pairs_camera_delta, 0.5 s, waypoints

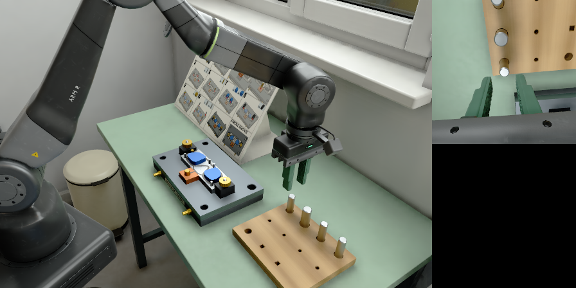R 173 82 793, 0 83 56, -85 29 -43, 30. Camera 611, 0 -83 -56

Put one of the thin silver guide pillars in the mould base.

position x=-1 y=+43 z=+28 rotation rx=-0.1 ry=-0.3 rz=-0.1
